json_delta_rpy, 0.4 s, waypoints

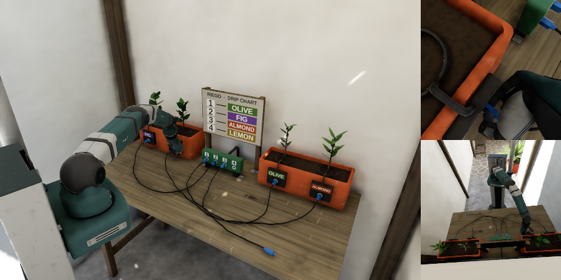R 648 467 54, 5 71 -70, 28 -69 -67, 3, tips 18 34 107, 18 58 109, 6 46 62. Base. Camera -103 -739 847, 58 67 -46, 75 -66 -1

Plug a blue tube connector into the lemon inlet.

{"arm": {"position": {"x": -0.4, "y": -0.3, "z": -0.1}, "rotation": {"roll": 0.0, "pitch": 0.0, "yaw": 0.2}, "grip": 0.10, "thumb": {"thumb_x": -0.3, "thumb_y": -6.4, "thumb_z": -0.4}, "index": {"index_x": -0.6, "index_y": 7.3, "index_z": -0.4}, "middle": {"middle_x": 0.0, "middle_y": -0.5, "middle_z": 1.1}}, "base": {"forward": -0.9, "left": 0.0, "turn_left": 0.0}}
